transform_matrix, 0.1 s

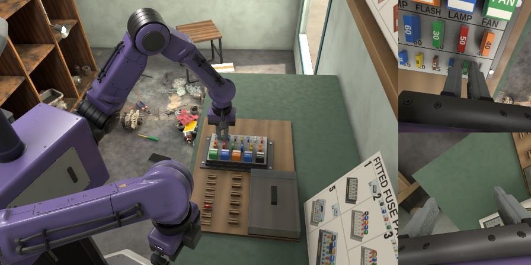R 489 2 293, 0 0 -100, 0 100 0, 94. L 319 543 63, 0 0 -100, -95 -32 0, 15. Base. Camera 701 -223 905, -39 61 -69, 88 47 -7
right matrix: -1.000 0.002 0.000 0.489 0.002 1.000 0.001 0.002 0.000 0.001 -1.000 0.293; gripper: 0.094
left matrix: 0.320 -0.947 -0.004 0.319 -0.947 -0.320 0.002 0.543 -0.003 0.003 -1.000 0.063; gripper: 0.015
base: 0.000 0.000 0.000

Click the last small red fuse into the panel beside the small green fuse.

left matrix: 0.278 -0.960 -0.004 0.319 -0.960 -0.278 0.002 0.539 -0.003 0.003 -1.000 0.084
